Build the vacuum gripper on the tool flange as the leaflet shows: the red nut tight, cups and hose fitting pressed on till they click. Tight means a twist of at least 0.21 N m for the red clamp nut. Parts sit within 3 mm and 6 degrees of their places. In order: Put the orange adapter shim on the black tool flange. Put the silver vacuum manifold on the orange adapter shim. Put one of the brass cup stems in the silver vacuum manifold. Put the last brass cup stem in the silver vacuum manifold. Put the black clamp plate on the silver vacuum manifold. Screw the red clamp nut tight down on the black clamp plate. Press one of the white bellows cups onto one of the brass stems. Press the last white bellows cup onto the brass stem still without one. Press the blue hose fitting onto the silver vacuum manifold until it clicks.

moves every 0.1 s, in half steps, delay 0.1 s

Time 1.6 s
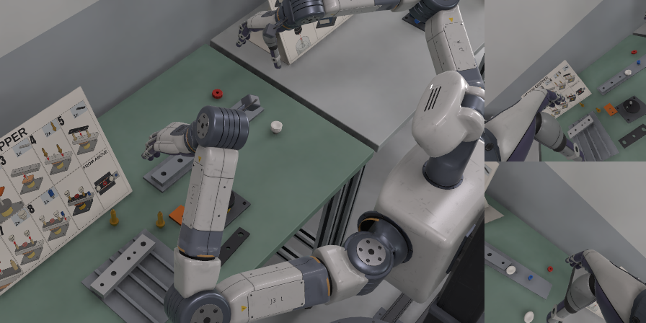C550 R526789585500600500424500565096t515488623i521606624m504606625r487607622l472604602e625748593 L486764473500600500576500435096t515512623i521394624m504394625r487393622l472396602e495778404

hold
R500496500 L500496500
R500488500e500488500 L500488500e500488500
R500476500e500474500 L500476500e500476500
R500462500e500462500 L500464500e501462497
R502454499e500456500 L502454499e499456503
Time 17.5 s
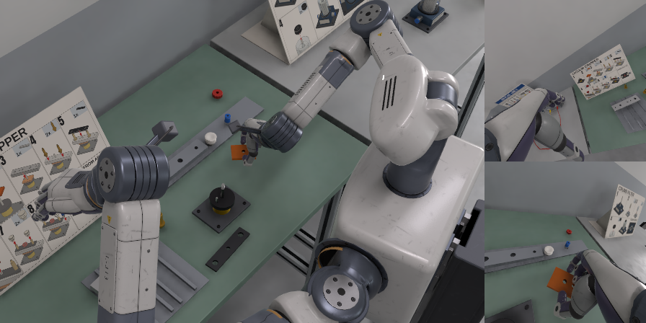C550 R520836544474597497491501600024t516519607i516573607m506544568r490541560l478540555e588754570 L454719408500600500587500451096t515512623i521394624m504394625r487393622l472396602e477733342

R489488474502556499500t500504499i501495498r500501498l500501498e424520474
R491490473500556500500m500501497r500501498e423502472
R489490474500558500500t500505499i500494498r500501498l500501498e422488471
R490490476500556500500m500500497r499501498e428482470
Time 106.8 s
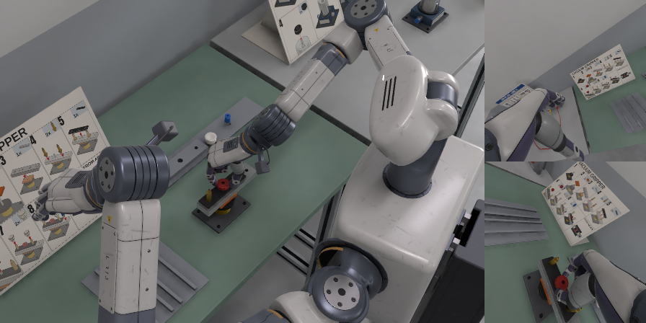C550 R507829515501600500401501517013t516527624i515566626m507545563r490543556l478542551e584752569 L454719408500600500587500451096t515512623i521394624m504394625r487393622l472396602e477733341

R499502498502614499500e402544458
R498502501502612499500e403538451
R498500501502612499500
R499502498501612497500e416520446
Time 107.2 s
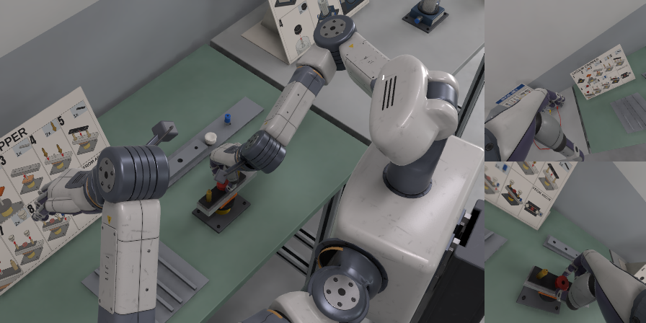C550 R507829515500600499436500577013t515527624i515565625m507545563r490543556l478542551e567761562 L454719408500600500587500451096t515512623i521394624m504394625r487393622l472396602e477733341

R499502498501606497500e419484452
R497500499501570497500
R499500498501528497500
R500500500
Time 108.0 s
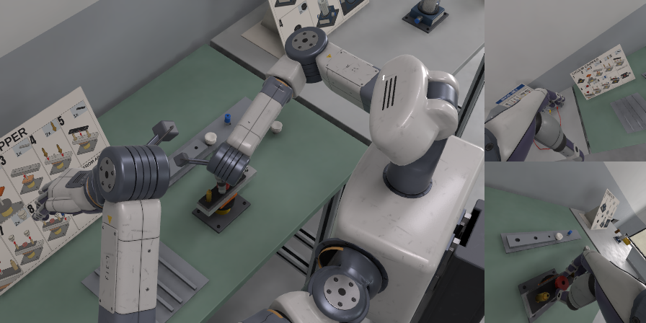C550 R507830515500600500510500599013t515527624i515565625m507545563r490543556l478542551e552761553 L454719408500600500587500451096t515512623i521394624m504394625r487393622l472396602e477733341

Rt501509498i501492498
Rt500499500i500499500
Rt500498500i500502500
Rt500496500i500504500
Rt500496500i500504500
hold
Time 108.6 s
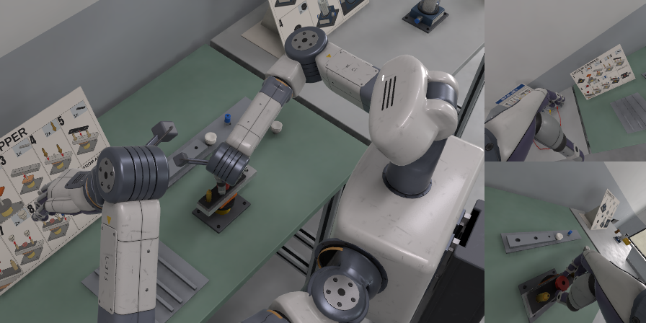C550 R507829515500600500510500599018t514524624i515568626m507545563r490543556l478542551e552761553 L454719408500600500587500451096t515512623i521394624m504394625r487393622l472396602e477733341

Rt501499500i500503500m500499505r500499502l500499501
Rm500498507r500498506l501498505
R500500500500476500500m500499508r500499504l500499504
R500498500500434500500m499500506r501497504l500499503
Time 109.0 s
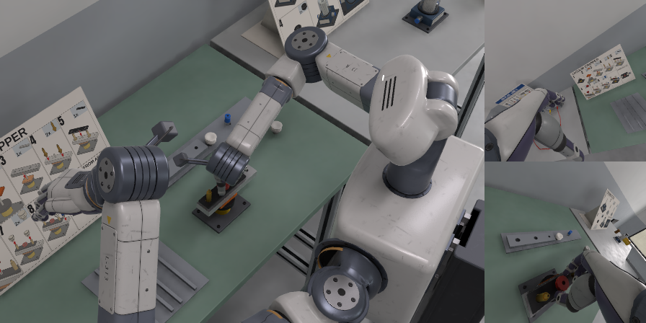C550 R507830515500600500509500600021t515522624i515572626m507543568r490541559l478540554e552761553 L454719408500600500587500451096t515512623i521394624m504394625r487393622l472396602e477733341

R500494500500400500500m499500505r501498504l501498503e542452537
R502494499500388500500m500500502l501498503
R503494501500386500500i500499500m500500502r500500502e575446549
R503496501498386501500r499500502
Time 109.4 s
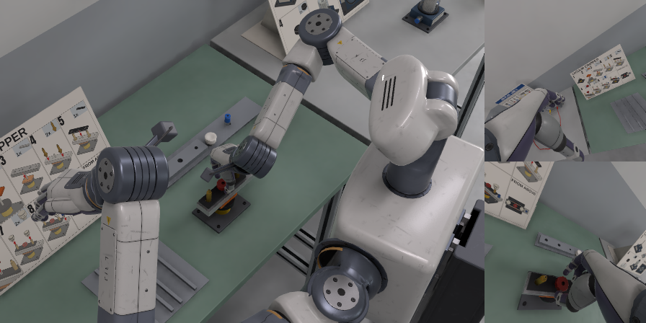C550 R507829515501600500444500583021t515522624i515573626m506543573r491539564l479538558e559753559 L454719408500600500587500451096t515512623i521394624m504394625r487393622l472396602e477733341

R500496500498386501500r499501501l500501501e594452544
R500498500498386501500r500501501
R500498500497386499500r500501501l500501501e569446521
R500500500497386499500e535424507
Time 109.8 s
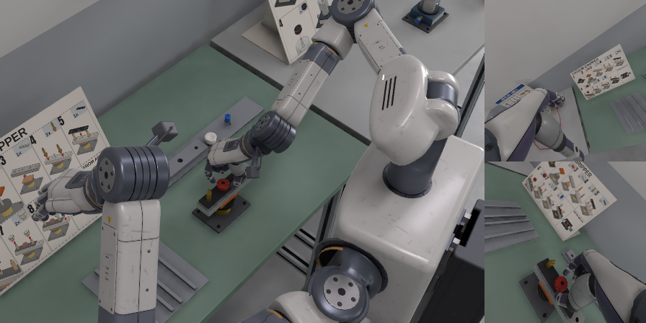C550 R507828515501600501402501517021t515522624i515572626m506543574r490540565l479539559e577744568 L454719408500600500587500451096t515512623i521394624m504394625r487393622l472396602e477733341

R498498501498406501500
R496498502496440502500
R496498502498466501500
R500500500498478501500
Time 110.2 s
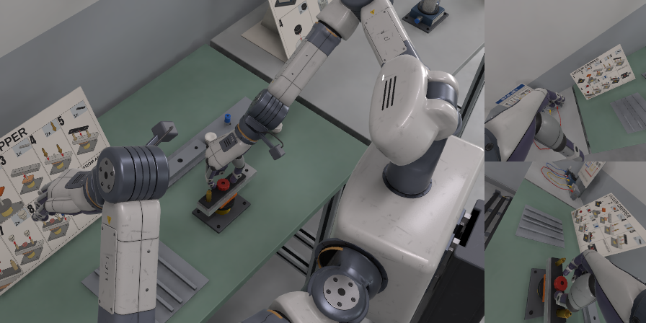C550 R507828515501600500408501462021t515522624i515572626m506543574r490540566l478539559e579730567 L454719408500600500587500451096t515512623i521394624m504394625r487393622l472396602e477733341

R501500502500480500500e477470485
R501500502499478498500e483478489
R500500500499478498500e490488494
R498502501500478500500e497498499
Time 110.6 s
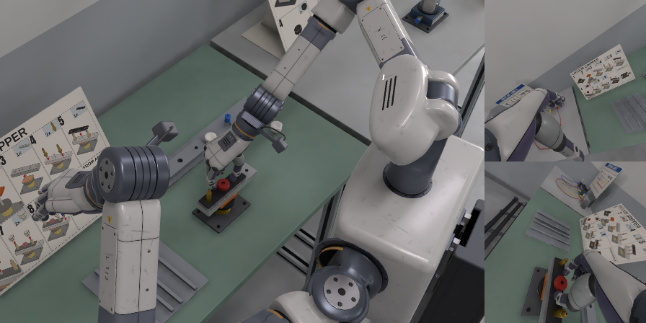C550 R507828515501600500415501448021t515522624i515572626m506543574r490540566l478539559e575724564 L454719408500600500587500451096t515512623i521394624m504394625r487393622l472396602e477733341

R500500500500478500500e501506502
R500500500500478500500
R499500498500472500500
R500502500500456500500e547594530
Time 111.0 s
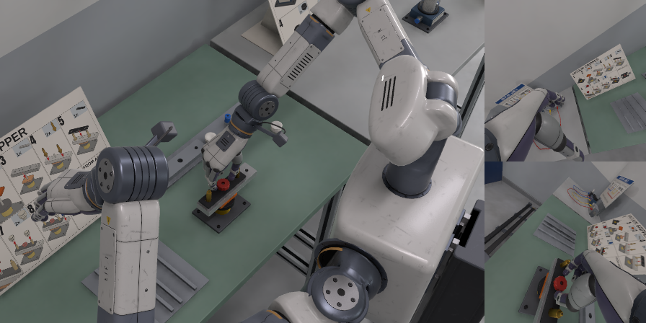C550 R507828515501600500422501437021t515522624i515572626m506543574r490540566l478539559e575726565 L454719408500600500587500451096t515512623i521394624m504394625r487393622l472396602e477733341

R503500501500440500500e538606521 Le503498496
R502500504498434501500
R500500500498418501500
R497498499500400500500
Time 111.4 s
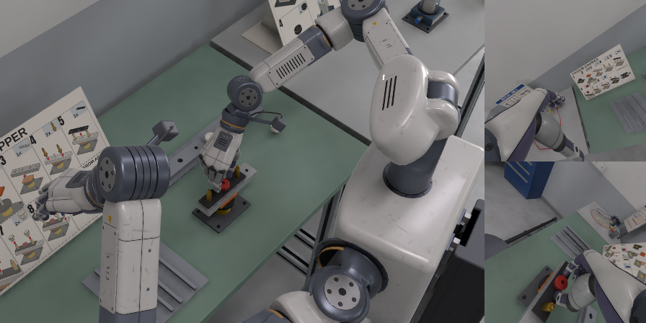C550 R507828516501600500455500410021t515522624i515572626m506543574r490540566l478539559e582744569 L454719408500600500587500451096t515512623i521394624m504394625r487393622l472396602e477732341

R498502496500388500500
R499504498500386500500e409516464
R500506500499386498500
R498504501500384500500e404502448
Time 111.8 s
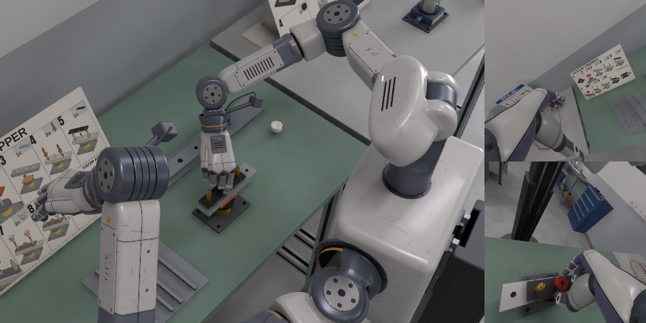C550 R507829515500600500530500405021t515522624i515572626m506543574r490540566l478539559e569751564 L454719408500600500587500451096t515512623i521394624m504394625r487393622l472396602e477733341

R498506501502384499500 Le498500501
R500506500503388501500
R501504502502420499500
hold
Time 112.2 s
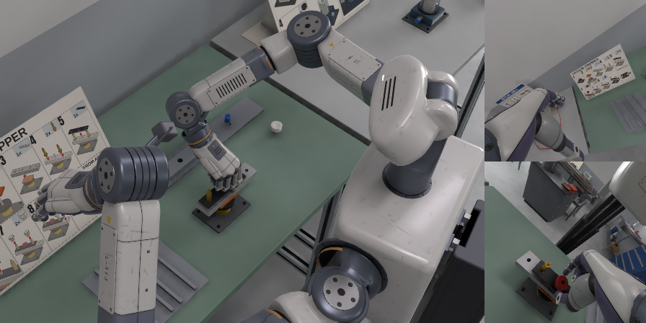C550 R507829515500600498588499453021t515522624i515572626m506543574r490540566l478539559e552751555 L454719408500600500587500451096t515512623i521394624m504394625r487393622l472396602e477733341

R500502504504492500500
R499502503
hold
R500500500500500500500t500505500i500494500
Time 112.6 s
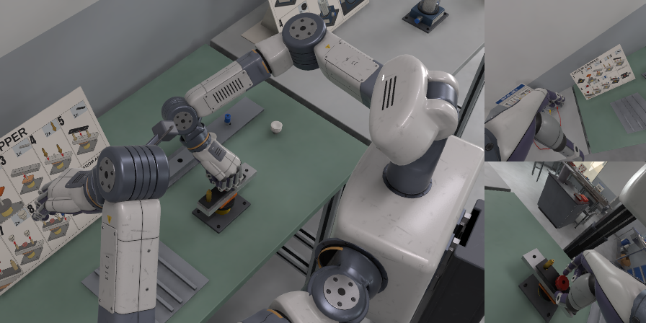C550 R507830515500600500592500461021t515522624i515572626m506543574r490540566l478539559e549751553 L454719408500600500587500451096t515512623i521394624m504394625r487393622l472396602e477733341

R500500500
Ri500494500
Rt500504500i500498499
Rt500501500i500495499
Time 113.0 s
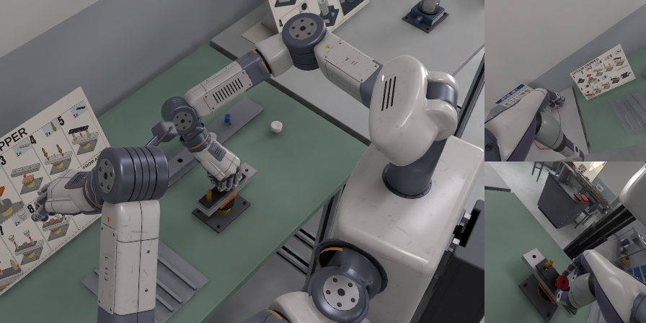C550 R507830515500600500592499461015t515526624i515568626m506543574r490540566l478539559e549751553 L454719408500600500587500451096t515512623i521394624m504394625r487393622l472396602e477733341

Rt501508498i502489497m500500498r500500499l501500499
Rt501514496i502483495m500500497r500500497l501500497
Rt502516495i503481494m500500497
R500500500500516500500m500500497r500500497
R500500500500558500500m500500497r500500497l501500498e527498522
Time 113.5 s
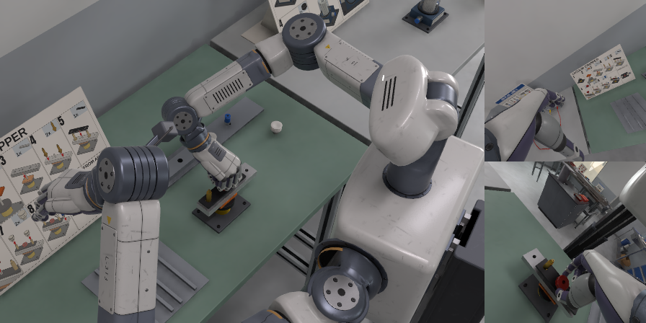C550 R507830515500600500592499461013t515527624i515567625m506543572r490540563l479539557e549751553 L454719408500600500587500451096t515512623i521394624m504394625r487393622l472396602e477733341

R500500500500594500500i502482495m500500497l501501498
R499498503501612502500m500500497r500500497l500500498
R501500502500616500500m500500497r500500497l500500498e586502550
R500500500500616500500
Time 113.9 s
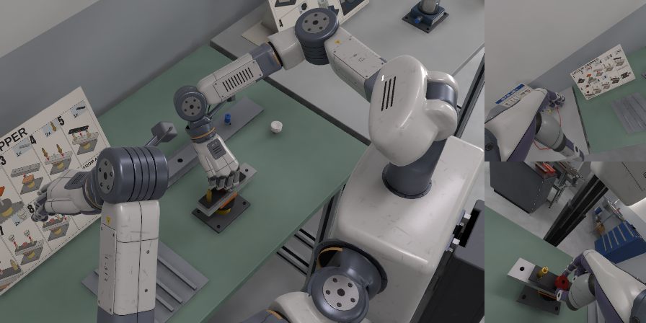C550 R507830515500600500558500419013t515527624i515566625m506543568r490540561l479540555e559752559 L454719408500600500587500451096t515512623i521394624m504394625r487393622l472396602e477733341

R498500501500616500500m500500497r500501497l500501498e591486541
R498500501501616502500
R501500502501606502500e575466527
R501500502499584503500m500501498r500501499l500501499
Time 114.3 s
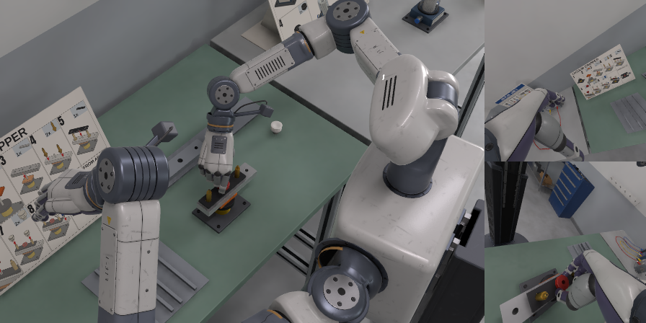C550 R507830515501600501481501402013t516527624i515566625m506544565r490541557l479540552e576750567 L454719408500600500587500451096t515512623i521394624m504394625r487393622l472396602e477733341

R498500501499568503500e524456508 Le500500500
R498500501501560502500
R498500501503554501500t500516496m500501500r499501499l500501499e482432491
R500500500500546500500e476432488
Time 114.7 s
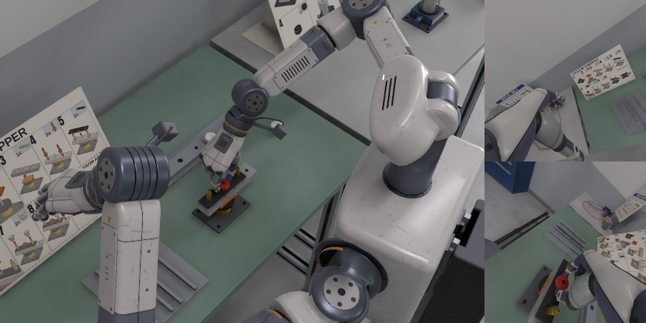C550 R507830515501600500438500421013t516527624i515566625m506544563r490542557l478541551e583741569 L454719408500600500587500451096t515512623i521394624m504394625r487393622l472396602e477733341

R500500500499538498500
R502500499499534498500
R501502502500534500500
R501500502501534502500
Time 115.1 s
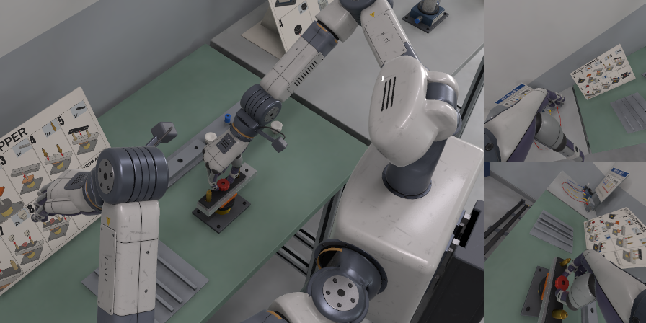C550 R507830515501600500416501446014t514526624i515565625m506545563r490542556l478542551e580733568 L454719408500600500587500451096t515512623i521394624m504394625r487393622l472396602e477733341

R501500502500536500500
R500502500502554499500e521556505 Le500500500
R501502502502578499500
R501500502501598502500
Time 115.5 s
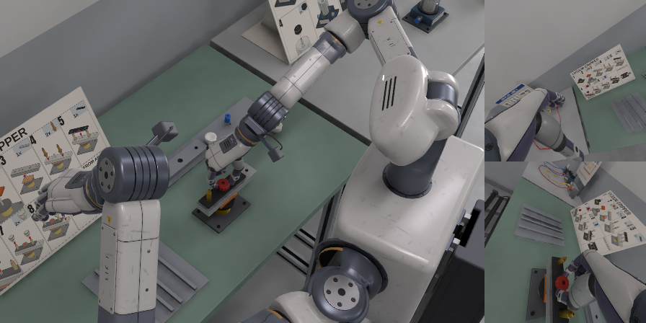C550 R507830515501600500404501472014t514527624i515566625m506545563r490542556l478542551e586744570 L454719408500600500587500451096t515512623i521394624m504394625r487393622l472396602e477733341

R499500503501608502500e456560484
R498502501500614500500
R500502500502614499500e407546464
R500502500502616499500
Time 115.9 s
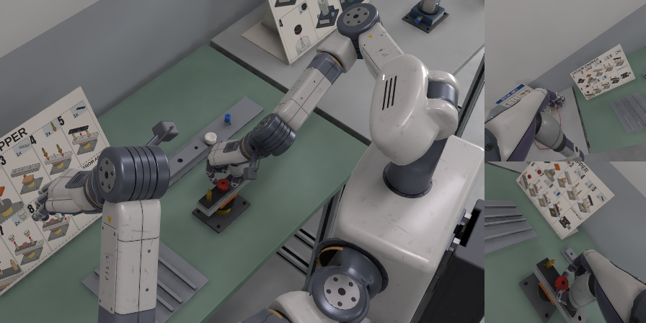C550 R507830515500600499409501542014t514526624i515565625m506545563r490542556l478542551e580757568 L454719408500600500587500451096t515512623i521394624m504394625r487393622l472396602e477733341

R500502500502616499500t503517495i503484495r500501500
R500502500501616497500e413538444
R499502498501614497500e407494447
R499500498503594496500e423472459
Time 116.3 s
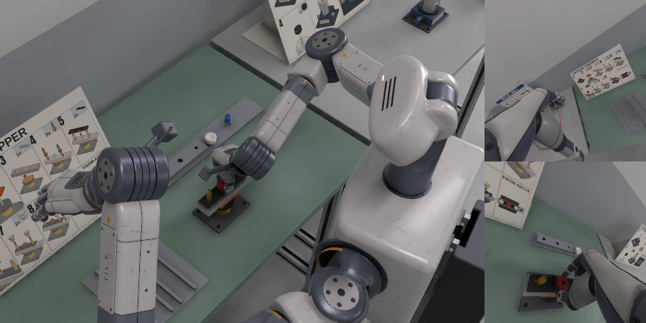C550 R507830515499600499468501595014t514526624i516565625m506545563r490543556l478542551e563767558 L454719408500600500587500451096t515512623i521394624m504394625r487393622l472396602e477733341

R499500498501552497500
hold
hold
hold
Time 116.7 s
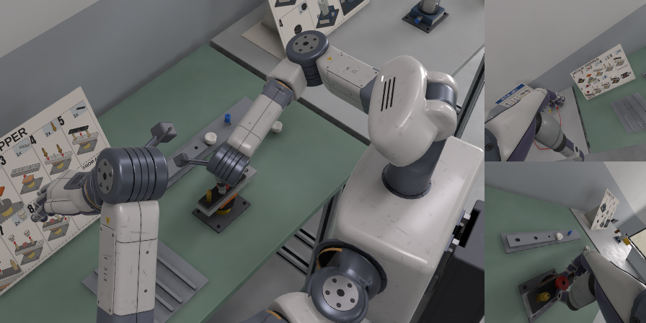C550 R507830515500600500511500599014t514527624i516565625m506545563r490543556l478542550e553764553 L454719408500600500587500451096t515512623i521394624m504394625r487393622l472396602e477733341

hold
hold
R497502499
R497502499500500500500
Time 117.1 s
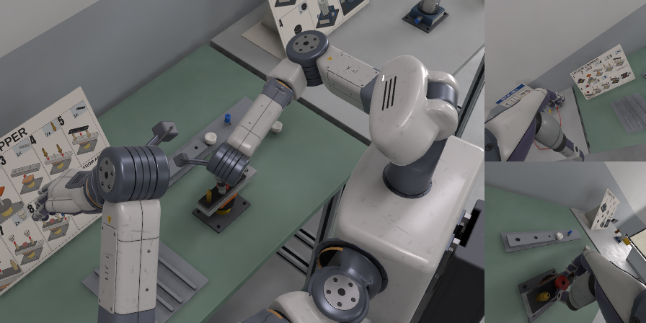C550 R507830515500600500510500599014t514527624i516566625m506545563r490543556l478542550e553764553 L454719408500600500587500451096t515512623i521394624m504394625r487393622l472396602e477733341

hold
hold
Rt505517495i502484495
hold
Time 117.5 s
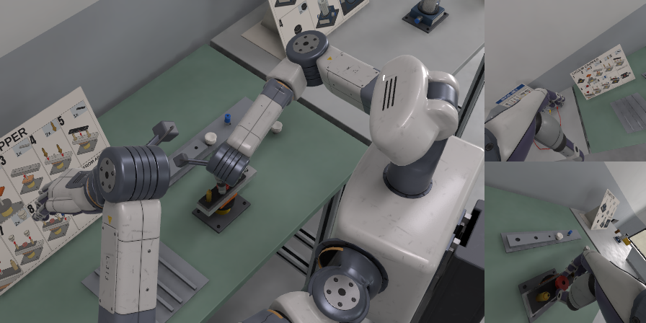C550 R507830515500600500510500599014t514527624i516566625m506545563r490543556l478542550e553764553 L454719408500600500587500451096t515512623i521394624m504394625r487393622l472396602e477733341

Rt504513497i502487497
Rt501505499i501495499
Rt499499500i500501500
Rt499497500i500503500
Rt499495500i500504500
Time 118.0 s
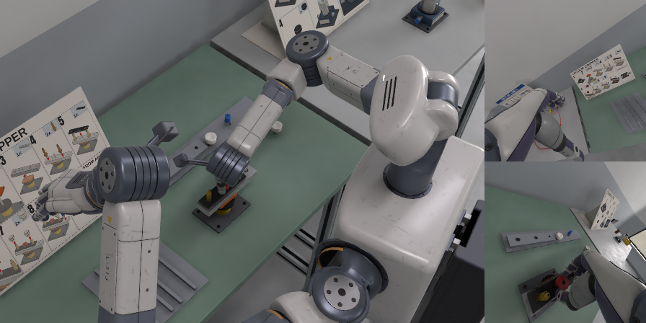C550 R507830515500600500510500599016t514526624i515568626m506545563r490543556l478542550e553764553 L454719408500600500587500451096t515512623i521394624m504394625r487393622l472396602e477733341

hold
R500500500t500498500m500499502r500499502l500499501
Rt501500500i500501500m500499505r500498504l500499503
R500500500500496500500t501500500m500500506r500499503l501498506e496486500
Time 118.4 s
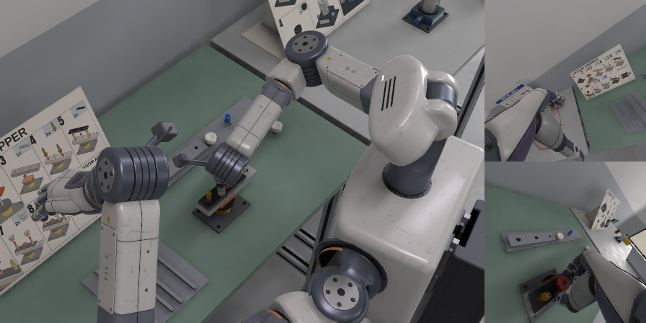C550 R507830515500600500510500599021t514522624i515571626m506545564r490542557l478542551e553764553 L454719408500600500587500451096t515512623i521394624m504394625r487393622l472396602e477733341

R500498500500460500500m500500506r500499506l501499504e502454512
R500494500500418500500m500500506e522436529
R501494502500394500500m500499505r500500504l500500502
R503494501500386500500r500500502
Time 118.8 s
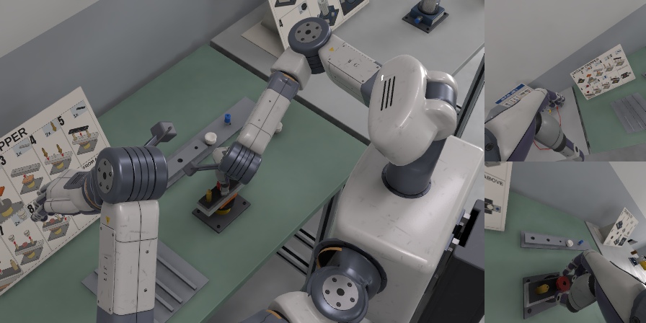C550 R506829515501600500474500596021t515522624i516571626m506544572r490541563l478540556e554756555 L453719408500600500587500451096t515512623i521394624m504394625r487393622l472396602e477733341

R503494501498386501500r500500502
R502494499498386501500l500500502e595458548
R500498500498386501500r500500502
R500498500498384501500r500499501e582448528
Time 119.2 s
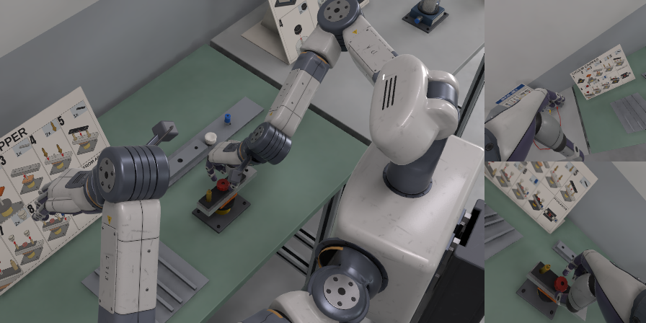C550 R507829515501600500413501549020t515522624i516571626m506543574r490541565l478540558e569748565 L454719408500600500587500451096t515512623i521394624m504394625r487393622l472396602e477733341

R500500500498384501500l501499501
R500498500498390501500e517422498
R498498501498418501500
R495496503498454501500
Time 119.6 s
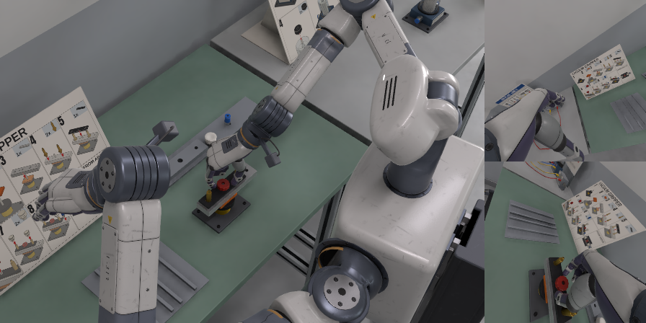C550 R507829515501600501404501473020t515522624i516571626m506543574r490540566l479539559e580735568 L454719408500600500587500451096t515512623i521394624m504394625r487393622l472396602e477733341

R496500502497474499500
R500500500497478499500
R501500502500478500500e483474489
R501500502500480500500e490488494
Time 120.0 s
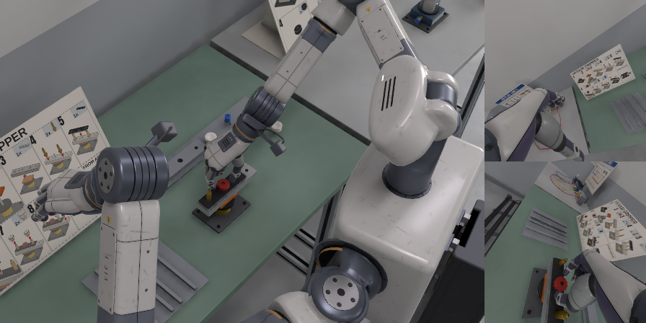C550 R507828515501600500412500453020t515522624i516571626m506543574r490540566l479539559e575725565 L454719408500600500587500451096t515512623i521394624m504394625r487393622l472396602e477733341

R500500500500480500500e494496496
R500500500500478500500e497502499
R498502501500478500500e505514504
R498500501500478500500
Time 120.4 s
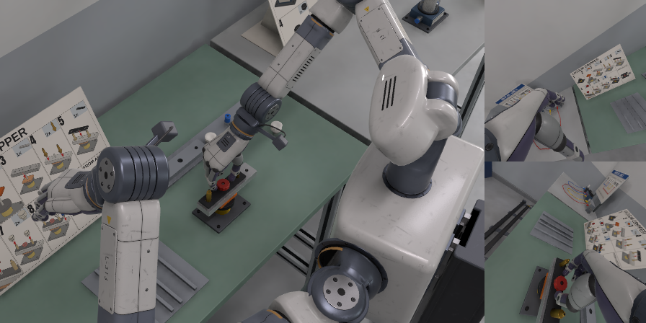C550 R507828515500600500419500441020t515522624i516571626m506543574r490540566l479539559e574724564 L454719408500600500587500451096t515512623i521394624m504394625r487393622l472396602e477733341

R499500498500468500500
R502500499500452500500e546600528
R503500501500440500500e532606519
R501500502498432501500e510590506 Le501500497
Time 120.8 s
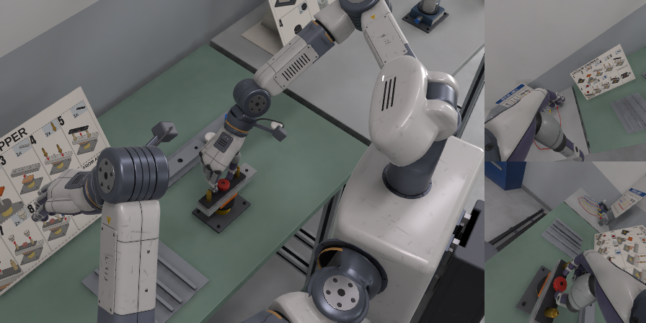C550 R507828515501600501438501422020t515522624i516571626m506543574r490540566l479539559e580736568 L454719408500600500587500451096t515512623i521394624m504394625r487393622l472396602e477733341

R500500500498416501500
R499500498500398500500
R497502499500386500500e414528468
R497504499499384498500
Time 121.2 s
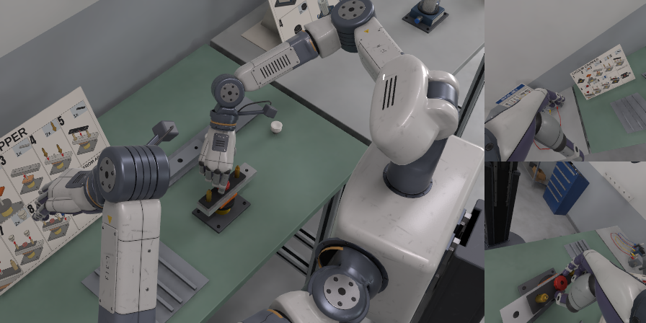C550 R507828515500600500495500400020t515522624i516571626m506543574r490540566l479539559e577750567 L454719408500600500587500451096t515512623i521394624m504394625r487393622l472396602e477733341

R499504498499386498500e407506456
R500506500500384500500
R498506501503386501500e414494447
R498504501502392499500
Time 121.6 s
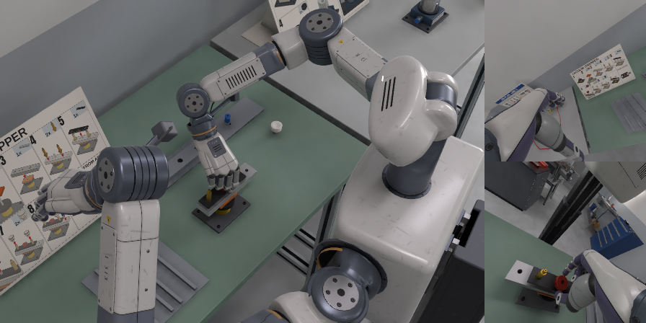C550 R507829515500600498568499427020t515522624i516571626m506543574r490540566l479539559e559753559 L454719408500600500587500451096t515512623i521394624m504394625r487393622l472396602e477733341

R498502501502428499500
hold
hold
R501500502503500501500
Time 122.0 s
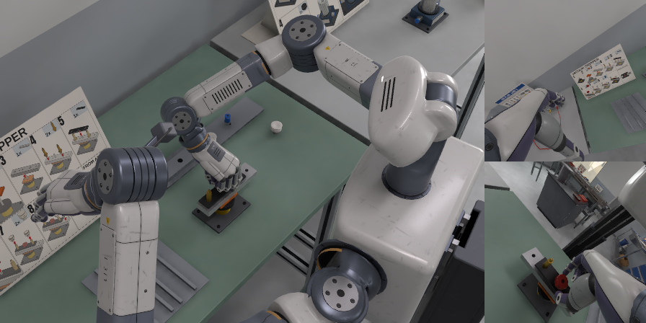C550 R507830515501600499592499460020t515522624i516571626m506543574r490540566l479539559e549753553 L454719408500600500587500451096t515512623i521394624m504394625r487393622l472396602e477733341

R501500502
hold
Rt500504501i499494500
hold
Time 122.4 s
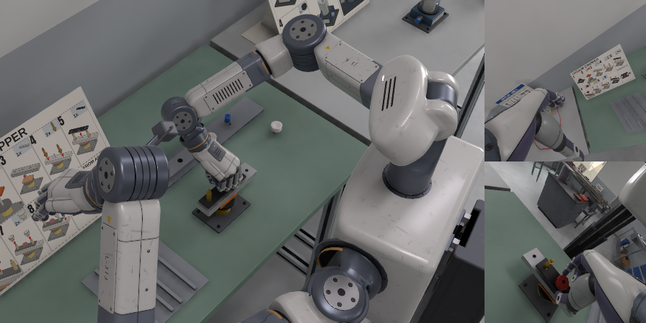C550 R507830515500600500592499460020t515522624i516571626m506543574r490540566l479539559e549752553 L454719408500600500587500451096t515512623i521394624m504394625r487393622l472396602e477733341

Ri500494499
Rt500506500i500498500
Rt500506499i500499499
Rt500502499i500497499
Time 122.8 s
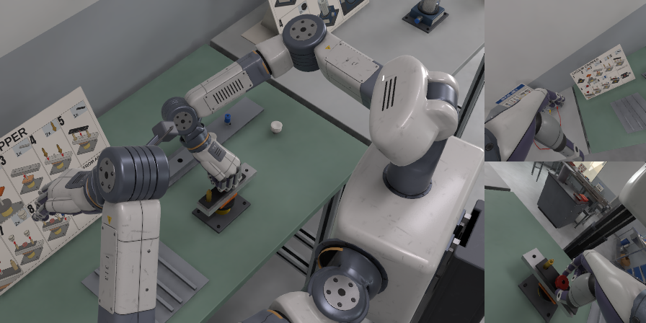C550 R507830515500600500592499460014t515527625i515568626m507543574r490540566l479539559e549752553 L454719408500600500587500451096t515512623i521394624m504394625r487393622l472396602e477733341

Rt501507498i501490498m500500499r500500499l500500499
Rt501513497i502483496m500500497r500500497l500500497
Rt502517495i503480494l501500497
Rm500500497r500500497
R498500501500524500500t502518495i503481494m500500497r500500497l501501498e508496507
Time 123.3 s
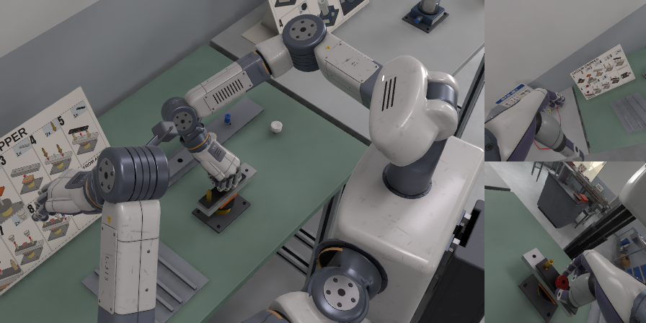C550 R507830515500600500592499460012t515528624i515567626m507544572r490540564l479539558e549752553 L454719408500600500587500451096t515512623i521394624m504394625r487393622l472396602e477733341

R498500501500566500500m500500497l501501498
R501500502501598502500m500500497r500500497l500500498
R501500502501614502500t501517495m500500497r500500497l500500498e580506551
R500500500500616500500
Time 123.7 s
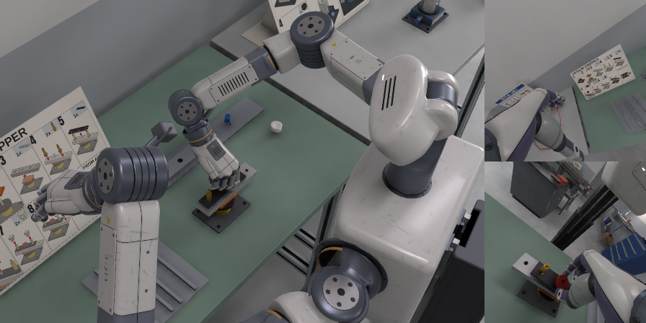C550 R507830515500600500570500429012t515528624i515566625m507544568r490540561l479540555e556753557 L454719408500600500587500451096t515512623i521394624m504394625r487393622l472396602e477733341

R500500500500614500500m500500497r500501497l500501498e588490545
R500500500500614500500
R500500500500614500500e584474533
R500500500499602503500t502518495m500501498r500501499l500501499
